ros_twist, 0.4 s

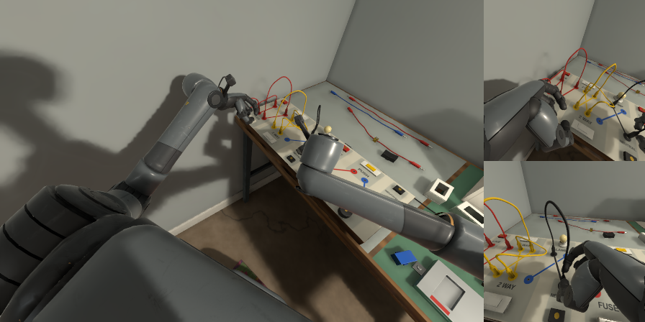R 581 42 875, 31 46 -83, 79 -61 -4, 3, tips 17 33 108, 25 60 108, 6 44 65, -13 42 57. L 591 238 917, 6 -71 -70, -96 -24 16, 10, tips 17 -28 107, 26 -64 109, 6 -44 75, -13 -40 67. Base. Head 28 52. Camera 116 35 1333, 54 29 -79, 47 -88 0

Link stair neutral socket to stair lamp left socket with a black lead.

right_twist: {linear: {x: -0.001, y: 0.001, z: 0.018}, angular: {x: -0.52, y: 0.32, z: -0.02}}
right_gripper: {position: 0.005}
right_thumb: {thumb_x: 0.000, thumb_y: 0.000, thumb_z: 0.000}
right_index: {index_x: 0.000, index_y: 0.000, index_z: 0.000}
right_middle: {middle_x: 0.000, middle_y: 0.001, middle_z: 0.013}
right_ring: {ring_x: 0.001, ring_y: -0.001, ring_z: 0.013}
left_twist: {linear: {x: 0.000, y: 0.000, z: 0.000}, angular: {x: 0.00, y: 0.00, z: 0.00}}
left_gripper: {position: 0.010}
left_thumb: {thumb_x: 0.000, thumb_y: 0.000, thumb_z: 0.000}
left_index: {index_x: 0.000, index_y: 0.000, index_z: 0.000}
left_middle: {middle_x: 0.000, middle_y: 0.000, middle_z: 0.000}
left_ring: {ring_x: 0.000, ring_y: 0.000, ring_z: 0.000}
cmd_vel: {linear: {x: 0.000, y: 0.000}, angular: {z: 0.000}}
head: {pan: 0.00, tilt: 0.00}
